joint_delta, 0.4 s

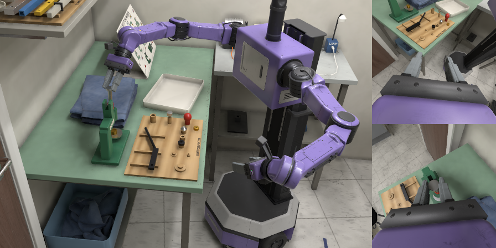R joints 99 20 94 55 79 64 -22, 747 -53 265, 56 46 -69, 64 -77 1, 27. L joints 75 83 110 66 100 127 -141, 461 480 205, 8 -85 -52, -100 -7 -5, 57. Torso joints 686. Base. Camera 1045 1252 1027, -35 -74 -58, -91 41 3

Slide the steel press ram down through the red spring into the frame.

R497492501486504499492474 L500498500497498501499500 B500500500
